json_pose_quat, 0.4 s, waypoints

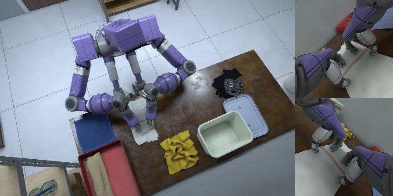R 525 -56 17, 2 1 -100, 95 31 2, 46, tips 15 16 124, 24 77 125, 7 78 125, -10 40 66. L 526 41 17, 3 -1 -100, -95 31 -3, 45, tips 15 -16 124, 24 -77 125, 6 -77 125, -10 -40 66. Base. Camera 817 -68 1200, -33 11 -94, 33 95 0
{"right": {"position": [0.525, -0.056, 0.017], "rotation": [0.007, 0.586, 0.810, 0.010], "gripper": 0.046, "thumb": [0.015, 0.016, 0.124], "index": [0.024, 0.077, 0.125], "middle": [0.007, 0.078, 0.125], "ring": [-0.010, 0.040, 0.066]}, "left": {"position": [0.526, 0.041, 0.017], "rotation": [0.009, -0.588, 0.809, -0.010], "gripper": 0.045, "thumb": [0.015, -0.016, 0.124], "index": [0.024, -0.077, 0.125], "middle": [0.006, -0.077, 0.125], "ring": [-0.010, -0.040, 0.066]}, "base": [0.000, 0.000, 0.000]}

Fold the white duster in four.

{"right": {"position": [0.525, -0.056, 0.012], "gripper": 0.041, "thumb": [0.015, 0.021, 0.124], "index": [0.024, 0.075, 0.125], "middle": [0.007, 0.076, 0.125], "ring": [-0.010, 0.040, 0.065]}, "left": {"position": [0.526, 0.041, 0.012], "gripper": 0.039, "thumb": [0.015, -0.021, 0.124], "index": [0.024, -0.075, 0.125], "middle": [0.006, -0.074, 0.124]}}
